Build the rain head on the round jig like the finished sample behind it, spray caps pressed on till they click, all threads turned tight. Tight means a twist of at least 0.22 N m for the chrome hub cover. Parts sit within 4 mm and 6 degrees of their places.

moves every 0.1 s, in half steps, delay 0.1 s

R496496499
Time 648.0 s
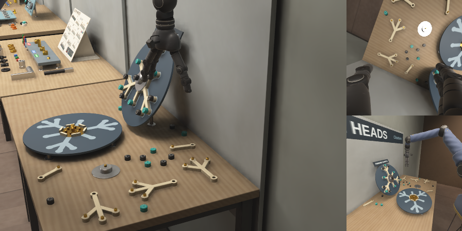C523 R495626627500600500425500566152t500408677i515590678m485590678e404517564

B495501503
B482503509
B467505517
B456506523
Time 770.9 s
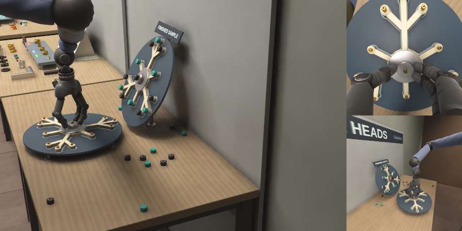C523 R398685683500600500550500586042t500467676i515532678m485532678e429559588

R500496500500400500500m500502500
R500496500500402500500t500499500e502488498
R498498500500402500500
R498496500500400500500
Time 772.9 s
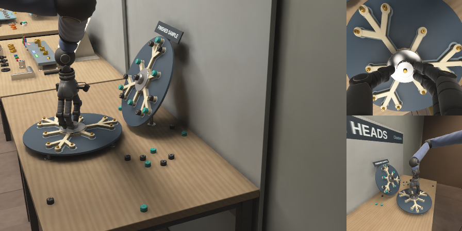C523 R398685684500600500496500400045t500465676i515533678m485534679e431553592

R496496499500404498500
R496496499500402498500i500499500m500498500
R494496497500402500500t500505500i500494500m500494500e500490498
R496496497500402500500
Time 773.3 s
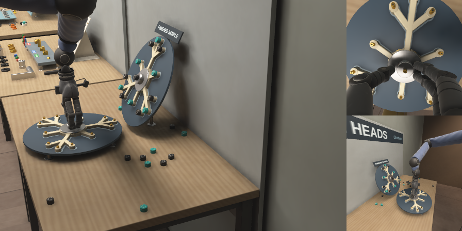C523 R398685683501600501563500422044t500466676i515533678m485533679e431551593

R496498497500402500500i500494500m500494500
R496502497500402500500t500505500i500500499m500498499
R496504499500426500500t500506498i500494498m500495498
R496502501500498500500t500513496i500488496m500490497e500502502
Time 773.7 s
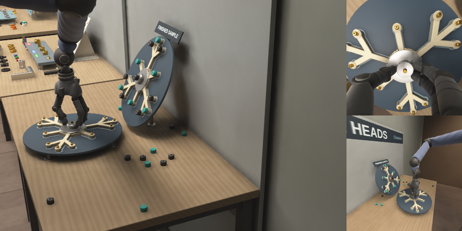C523 R398685683501600501598500482036t500470677i515530678m485528678e431550593

R498500502500566500500t500519493i500482495m500485495e500500498
R498500502500596500500t500518494
R498498502500602500500m500485496
R498498502500600500500
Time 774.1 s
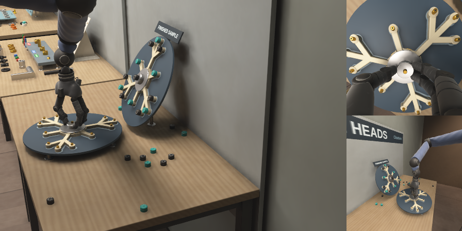C523 R398686683501600500575500434034t500471676i515528678m485527677e431551593

R498498500500600500500e500504492
R500498500500600500500
R500498500500600500500
R498498500500600500500
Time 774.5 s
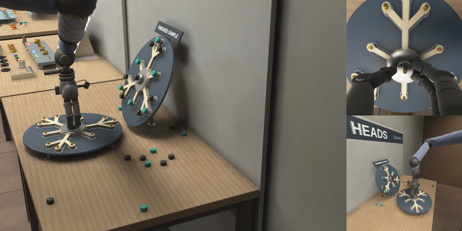C523 R398686684500600500513500401033t500471676i515528678m485527678e431553592

R498500500500600500500e500504492
R500498500500600498500
R498498498500600498500
R498500498500598500500
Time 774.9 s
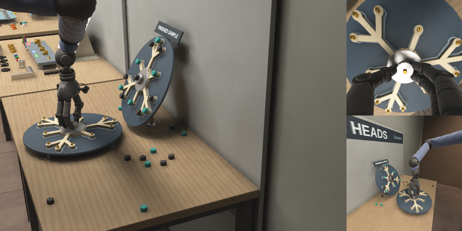C523 R399686684501600500451501413033t500471676i515528678m485527678e430554591

R498498498500600500500e498506489
R498498498500600500500
R498500498500600498500
R496498497500598498500e500502492
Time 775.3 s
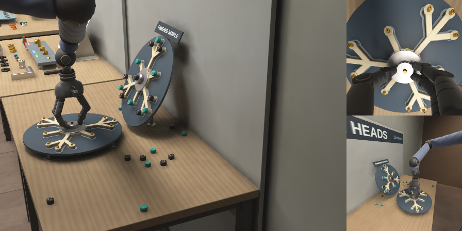C523 R399686683500600500403501477033t500471676i515527678m485527678e430556590

R497498495500600500500
R496498497500598500500
R496498497500600500500
R496498497500600500500e497506493
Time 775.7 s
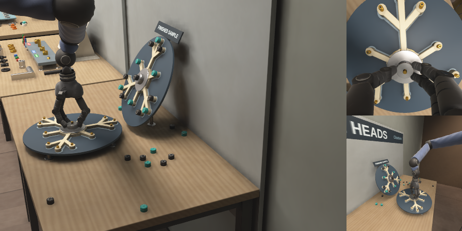C523 R399686683500600500412500548033t500471676i515526678m485527678e429557589

R496498499500598500500t500519493i500487496
R498498502500600498500
R500498502500600498500i500489497m500482495e499506496
R500498502500602500500
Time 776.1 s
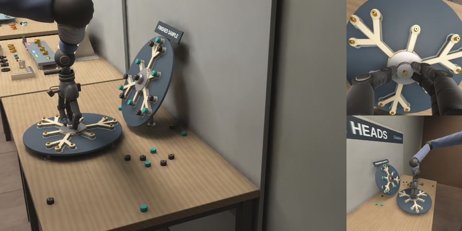C523 R398686682501600500465500594033t500472676i515525677m485530678e429558588

R500496502500602500500
R502498500500604500500e499500494
R500498500500604498500
R504498499500604498500t500517494i500489496m500482494
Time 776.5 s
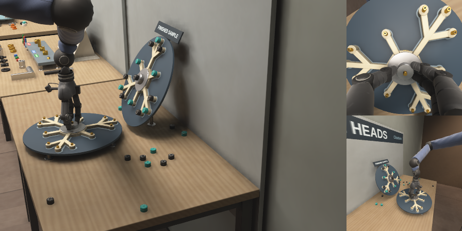C523 R397686683500600501528499596032t500472675i515524677m485530679e429559588

R502498498500602500500
R503498494500586500500
R501496494498558500500
R504498491498530498500
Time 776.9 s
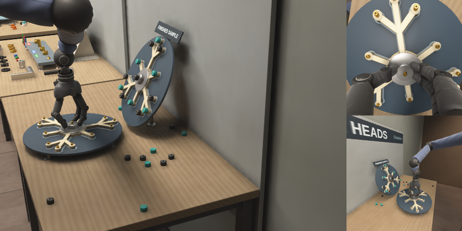C523 R397686684500600501580499560031t500472675i515522676m485531679e429561588

R504498491498514498500
hold
hold
R502496488t500514496i500493498m500485496
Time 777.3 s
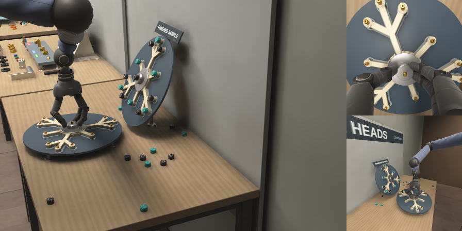C523 R397686684500600501585499553031t500472675i515522677m485531679e429561588

Rt500505499i500497499m500494499
Rt500499500i500500499m500501500
R502496490t500498500i500500499m500502500
Rt500497500i500500499m500503500
R499496496t500497500i500500499m500504500
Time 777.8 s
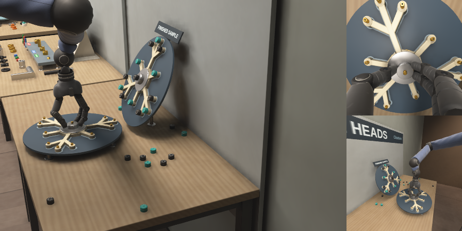C523 R398686683501600501585499552037t500470676i515527677m485532679e429561587

R496494497500500500500t500494500i500507500
R496488497t500503501i500503501m500494499e501488496
R499470496t500504501i500502501m500493499
R508454491i500501501
